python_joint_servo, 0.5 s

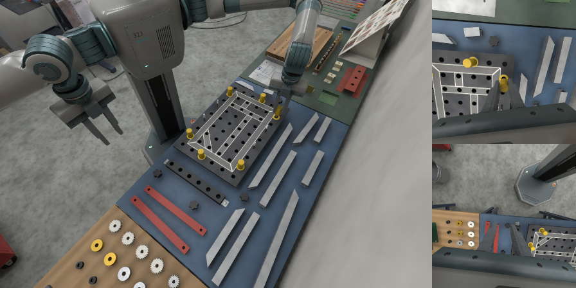R joints 107 63 -77 128 -66 106 -124, 425 -315 257, 0 0 -100, -24 97 0, 38. L joints 104 50 -108 107 96 -81 -5, 583 291 90, 0 0 -100, 87 50 0, 23. Torso joints 672. Base. Camera 899 -263 755, -44 30 -85, 60 80 -2
right.servo_j([1.870, 1.095, -1.352, 2.239, -1.152, 1.848, -2.166])
right.gripper.move(0.038)
left.servo_j([1.815, 0.871, -1.877, 1.873, 1.684, -1.412, -0.083])
left.gripper.move(0.023)
torso.move(0.672)
base.move(0.000, 0.000, 0.000)

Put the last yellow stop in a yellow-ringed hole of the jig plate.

left.servo_j([1.799, 0.872, -1.881, 1.875, 1.669, -1.399, -0.080])
left.gripper.move(0.012)
